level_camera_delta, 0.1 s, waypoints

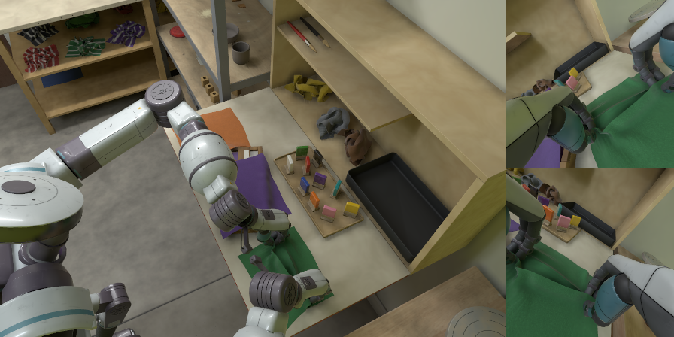R 137 1068 370, -1 100 0, 92 1 40, 10, tips 22 46 150, 29 75 152, 6 79 153. L 55 1068 541, 0 100 0, -91 0 -41, 0, tips 22 -51 151, 30 -70 153, 6 -70 153. Base. Camera 1088, 0 80 61, 100 0 0

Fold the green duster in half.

R501501500500500500490t502511496i500492498m500495498 L500504500500500500500t502479491i499515494m500506497 B500500500
